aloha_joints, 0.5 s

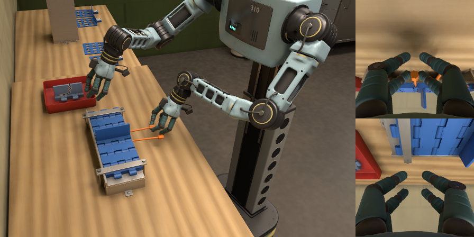R joints 34 28 -31 96 22 -91 -48, 590 -234 173, 46 -10 -88, 23 97 0, 24, tips 19 -20 131, 19 20 131, -19 20 131, -19 -20 131. L joints 33 8 -78 94 6 -79 -25, 415 -82 45, 50 -15 -85, 27 96 -1, 14, tips 19 15 131, 19 -15 131, -19 -14 130, -19 13 129. Torso joints 839. Base. Camera 951 761 836, -48 -64 -60, -82 57 5
[0.575, 0.140, -1.366, 1.646, 0.101, -1.373, -0.437, 0.13, 0.019, 0.015, 0.131, 0.019, -0.015, 0.131, -0.019, -0.014, 0.130, -0.019, 0.013, 0.129, 0.602, 0.484, -0.534, 1.684, 0.385, -1.589, -0.841, 0.21, 0.019, -0.020, 0.131, 0.019, 0.020, 0.131, -0.019, 0.020, 0.131, -0.019, -0.020, 0.131, 0.839, 0.000, 0.000, 0.000]

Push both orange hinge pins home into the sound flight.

[0.533, 0.196, -1.393, 1.750, 0.061, -1.411, -0.403, 0.31, 0.019, 0.026, 0.131, 0.019, -0.026, 0.131, -0.019, -0.026, 0.131, -0.019, 0.025, 0.130, 0.601, 0.484, -0.534, 1.685, 0.384, -1.590, -0.841, 0.22, 0.019, -0.020, 0.131, 0.019, 0.020, 0.131, -0.019, 0.020, 0.131, -0.019, -0.020, 0.131, 0.839, 0.000, 0.000, 0.000]
